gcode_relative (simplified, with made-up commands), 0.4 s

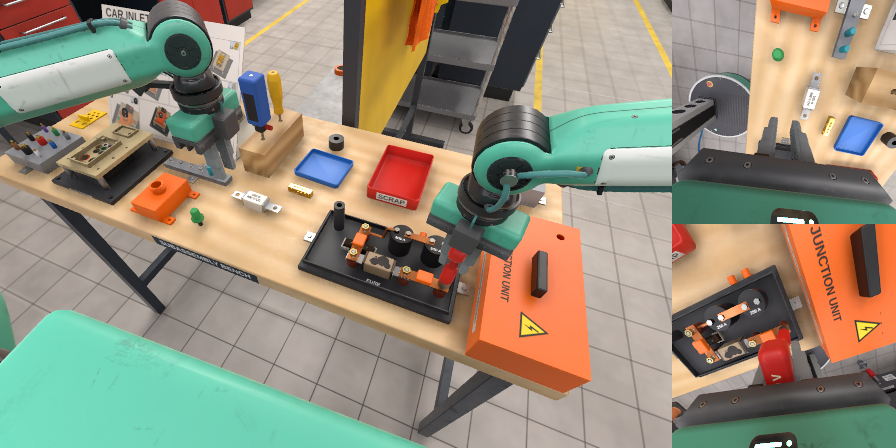R 450 -58 123, 0 0 -100, -28 -96 0, 21. L 483 354 169, 0 0 -100, 100 -6 0, 18. Base. Camera 128 26 546, 60 21 -77, 32 -95 0

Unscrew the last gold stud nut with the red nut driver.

T1 G91 G1 X0.1 Y-1.4 Z0.2 A-0.1 B-0.1 C50.6 S0.0
